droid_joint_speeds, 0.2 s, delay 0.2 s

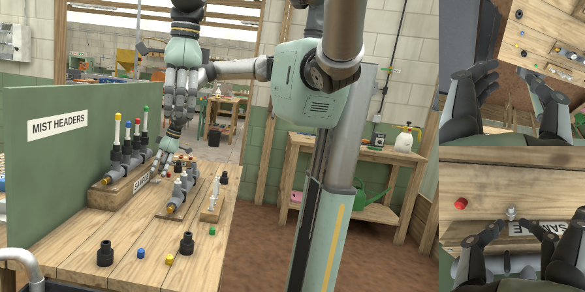R joints 82 41 -110 104 -59 -23 67, 528 -191 65, 24 3 -97, 13 99 6, 23, tips 0 -21 145, 23 103 129, 0 20 146, -23 103 129. L joints 148 51 -142 101 -82 32 -143, 494 399 396, -1 0 -100, 0 -100 0, 47, tips 0 33 144, 23 -31 147, 0 -31 147, -23 -31 147. Torso joints 815. Base. Camera 512 1092 483, -16 -96 -22, -98 14 12

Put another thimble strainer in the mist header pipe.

[-0.06, -0.04, -0.01, -0.07, 0.05, -0.03, -0.04, 0.81, 0.000, 0.000, 0.000, 0.000, 0.000, 0.000, 0.000, 0.000, 0.000, 0.000, 0.000, 0.000, 0.00, 0.00, 0.00, -0.01, 0.00, 0.00, 0.00, 0.63, 0.000, 0.000, 0.000, 0.000, 0.000, 0.000, 0.000, 0.000, 0.000, 0.000, 0.000, 0.000, 0.000, 0.000, 0.000, 0.00]
